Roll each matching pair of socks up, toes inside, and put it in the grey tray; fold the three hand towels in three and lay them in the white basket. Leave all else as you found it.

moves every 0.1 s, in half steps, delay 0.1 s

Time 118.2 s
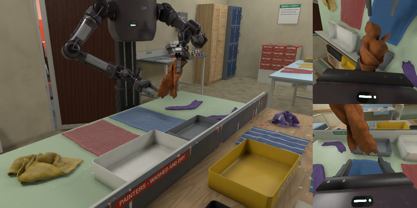C518 R497600584581542459454500411080e376538592 L527567574484585450540552575008e569529672

L548518552
L551522552
L552526550
L551528549
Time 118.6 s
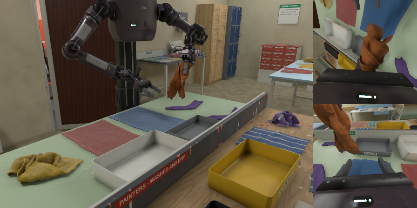C518 R497600585581542459455500411080e376538592 L539572586484584449539553575008e573525689

L548530550
L548530550
L546530548
L546532546
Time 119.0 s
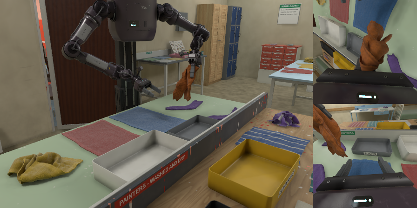C518 R497600585581542459455500411080e376538592 L550579596484584449539553575008e575517704

L544536544
L542540545502500501500
L543544543
L541546542502500501500
